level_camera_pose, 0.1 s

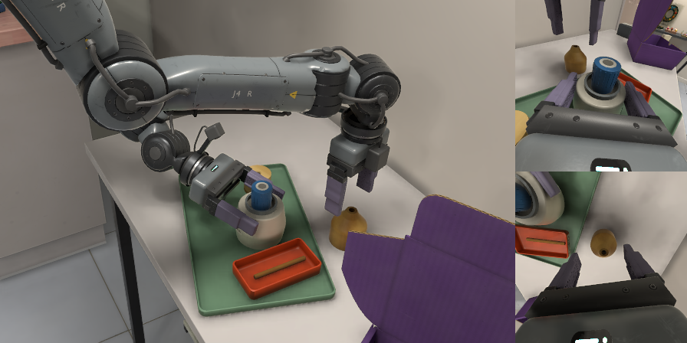R 177 602 727, -1 100 0, 69 1 72, 78. L 35 640 725, 85 23 -48, -50 0 -87, 84. Base. Camera 704, 2 61 79, 100 -4 0
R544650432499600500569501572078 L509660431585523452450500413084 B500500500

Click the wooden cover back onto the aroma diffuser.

R546651432500600500569500572078 L509660431585522452450500413071
